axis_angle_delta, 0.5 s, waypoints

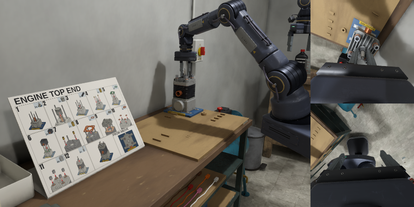R 340 -125 1209, 0 0 -100, 0 -100 0, 110. L 551 403 1070, -1 0 -100, 55 83 0, 24. Base. Camera -724 959 1298, 92 -28 -27, -29 -96 0

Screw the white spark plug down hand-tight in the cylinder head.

right position: 0.0 0.0 0.0; rotation: 0.45 -0.89 0.06 0.1
left position: 0.0 0.1 -0.1; rotation: 0.00 0.00 -1.00 6.2; gripper: 0.0
base: 0.0 0.0 0.0
